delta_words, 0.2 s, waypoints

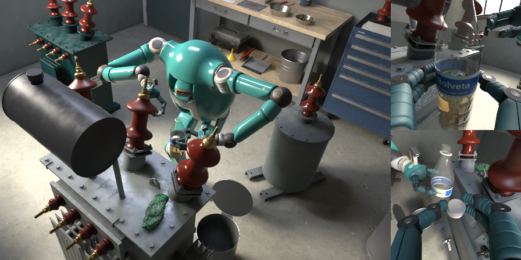R -115 943 1219, 40 37 -84, -82 -27 -51, 23, tips 0 -21 146, 12 16 146, -12 21 147. L -15 1018 1122, -100 0 0, 0 0 100, 59, tips 0 40 145, 12 -36 146, -12 -36 146. Camera 1996, 4 65 76, 100 -6 0

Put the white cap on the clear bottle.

R right 15 up 5 near 10 close 16t500504499i500500500m500495499 L left 20 down 80 away 50 cw 7 close 14t500477495i500518496m500518496
